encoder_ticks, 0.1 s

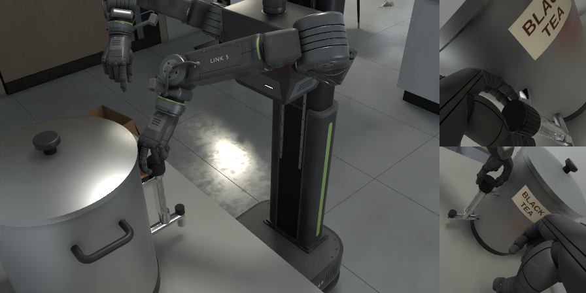R joints 119 51 -95 115 99 -64 26, 474 -107 343, 0 0 -100, 75 66 0, 21, tips 13 16 105, 13 63 105, 6 36 62, -8 34 56, -18 32 50. L joints 130 29 -126 105 83 -63 88, 557 118 266, -2 -1 -100, -98 -22 2, 47, tips 13 -9 105, 20 -69 106, 5 -69 106, -8 -34 55, -18 -33 48. Torso joints 683. Base. Camera 957 815 875, -52 -62 -59, -74 67 -4
3403,2623,970,3352,3169,1314,2344,21,13,16,105,13,63,105,6,36,62,-8,34,56,-18,32,50,3525,2380,617,3244,2988,1327,3047,47,13,-9,105,20,-69,106,5,-69,106,-8,-34,55,-18,-33,48,683,0,0,2048

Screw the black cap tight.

3404,2624,971,3352,3170,1313,2344,22,13,16,105,13,62,105,6,36,62,-8,34,55,-18,32,50,3547,2215,558,3130,3134,1158,3363,44,13,-12,105,20,-67,106,5,-66,106,-8,-34,54,-18,-33,50,682,0,0,2048
